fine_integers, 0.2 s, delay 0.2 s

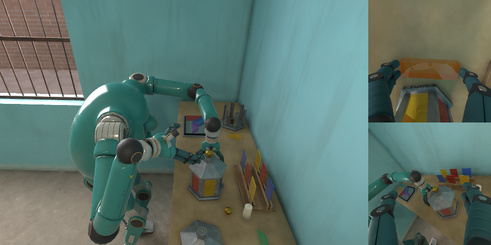R 344 -323 1157, 67 66 -34, 52 -75 -41, 126, tips 0 -75 146, 12 74 147, -12 74 147. L 458 -86 847, -2 -2 -100, 100 -7 -2, 118, tips 0 68 145, 12 -67 147, -12 -67 147. Base. Camera 332 -951 1627, 0 85 -53, 100 1 2
34391,-32252,115703,-21157,-3443,-12283,12610,0,-7489,14559,1152,7365,14673,-1152,7365,14673,45817,-8639,84693,22973,21405,-386,11830,0,6808,14533,1151,-6741,14689,-1152,-6723,14676,0,0,0

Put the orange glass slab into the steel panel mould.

34392,-32252,115705,-21156,-3443,-12284,12610,0,-7487,14559,1152,7360,14675,-1152,7360,14675,45822,-8641,84708,22972,21403,-385,9843,0,4471,14944,1152,-4894,15003,-1152,-4838,14955,1,2,0
